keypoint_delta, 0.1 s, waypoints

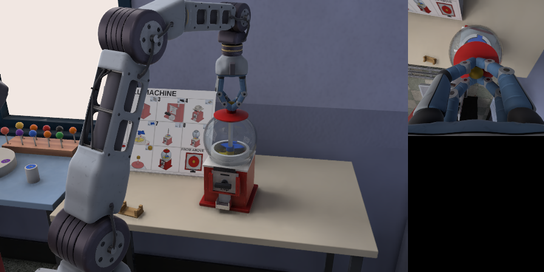R 74 407 1135, 0 100 0, 100 0 -3, 0, tips 19 -4 145, 18 5 145, -18 4 145, -18 -2 145. Base. Camera 728, -1 41 91, 100 1 0

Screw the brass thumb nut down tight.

R499499500498499507505499492t499529479i500459466m500460467r500540466 B500500500
